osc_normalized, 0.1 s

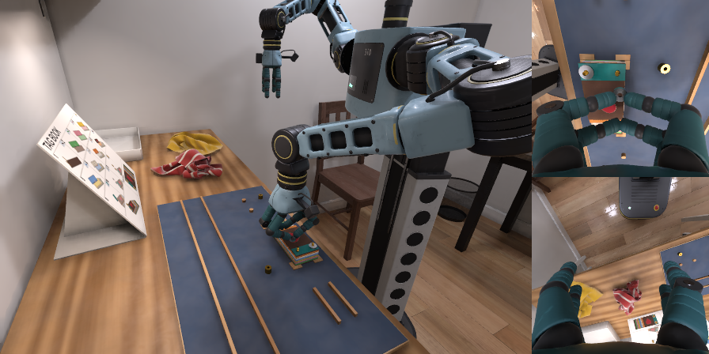R 352 -209 294, 0 0 -100, 0 100 0, 112, tips 19 -66 131, 19 66 131, -19 66 131, -19 -66 131. L 357 302 52, 1 0 -100, 94 35 1, 7, tips 19 11 109, 19 -12 109, -19 -6 107, -19 6 107. Base. Camera 454 801 440, -8 -90 -43, -100 8 2

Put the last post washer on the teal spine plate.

[0.000, 0.000, 0.000, 0.000, 0.000, 0.000, -1.00, 0.000, 0.000, 0.000, 0.000, 0.000, 0.000, 0.000, 0.000, 0.000, 0.000, 0.000, 0.000, -0.001, 0.003, -0.001, 0.000, 0.000, 0.000, 1.00, 0.000, 0.000, 0.000, 0.000, 0.000, 0.000, 0.000, 0.000, 0.000, 0.000, 0.000, 0.000, 0.000, 0.000, 0.000]
